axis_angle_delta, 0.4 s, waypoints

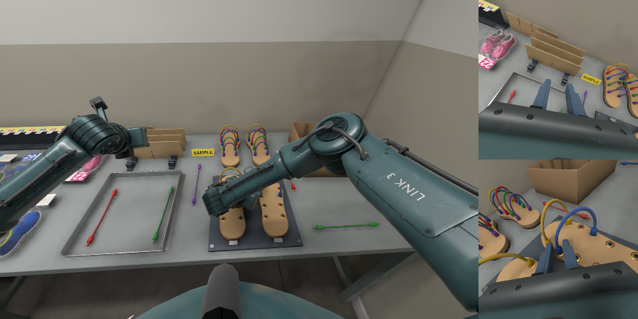R 527 -96 53, 62 -61 -49, -70 -72 0, 18. L 582 268 214, 76 12 -63, 17 -98 2, 30. Base. Camera 113 -6 540, 75 -5 -66, -7 -100 0

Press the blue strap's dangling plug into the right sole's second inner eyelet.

right position: -0.1 0.2 1.9; rotation: 0.10 -0.94 -0.33 0.1
left position: 0.0 0.0 0.0
base: 0.0 0.0 0.0
